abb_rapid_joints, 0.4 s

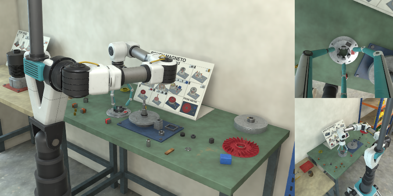R joints 90 17 -87 96 -94 93 -6, 457 68 48, 0 0 -100, -10 -100 0, 70, tips 0 -42 200, 35 21 199, -36 21 199. Torso joints 313. Base. Camera -632 -1268 791, 64 66 -38, 72 -69 1
MoveAbsJ [89.6,17.1,-86.5,95.9,-94.0,92.9,-5.9], vmax, fine, tool0;
g_MoveTo 70.1;
Set_thumb [0.0,-42.0,199.7];
Set_index [35.4,20.8,199.1];
Set_middle [-35.6,20.8,199.2];
Set_torso [313.3];
Set_base [0.0,0.0,0.0];

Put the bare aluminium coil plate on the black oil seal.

MoveAbsJ [88.3,17.2,-87.5,96.1,-95.4,91.7,-5.7], vmax, fine, tool0;
g_MoveTo 59.1;
Set_thumb [0.0,-34.6,199.7];
Set_index [30.1,17.4,199.1];
Set_middle [-30.4,17.6,199.2];
Set_base [0.0,0.1,0.0];
